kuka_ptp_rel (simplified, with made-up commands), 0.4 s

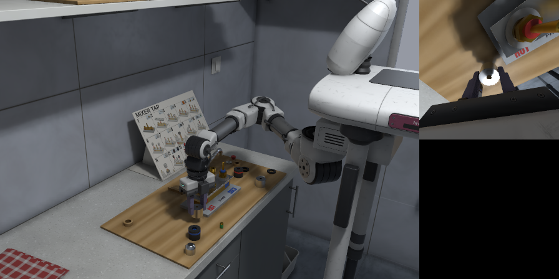R joints 39 100 -90 128 -82 84 109, 580 163 63, 0 0 -100, -34 -94 0, 39. Torso joints 596. Base. Camera -73 1123 801, 50 -78 -39, -84 -55 3

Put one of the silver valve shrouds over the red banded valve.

PTP_REL {A1 7.53, A2 3.60, A3 11.85, A4 -4.18, A5 9.89, A6 8.24, A7 -9.18}
GRIP(28.9)
